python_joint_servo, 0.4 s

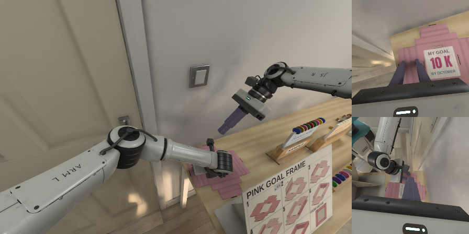R joints 108 23 -125 56 -26 78 -94, 555 -107 261, -20 52 -83, 93 37 0, 0. L joints 74 -9 -110 65 -125 78 110, 523 -37 20, 42 22 -88, 41 -91 -3, 35. Torso joints 387. Base. Camera 155 14 611, 79 14 -60, 17 -99 0
right.servo_j([1.882, 0.400, -2.179, 0.974, -0.453, 1.364, -1.648])
right.gripper.move(0.000)
left.servo_j([1.294, -0.157, -1.918, 1.136, -2.188, 1.360, 1.923])
left.gripper.move(0.035)
torso.move(0.387)
base.move(0.000, 0.000, 0.000)

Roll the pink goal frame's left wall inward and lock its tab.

right.servo_j([1.740, 0.396, -2.173, 0.985, -0.508, 1.240, -1.693])
left.servo_j([1.310, -0.040, -1.938, 1.312, -2.210, 1.382, 1.986])
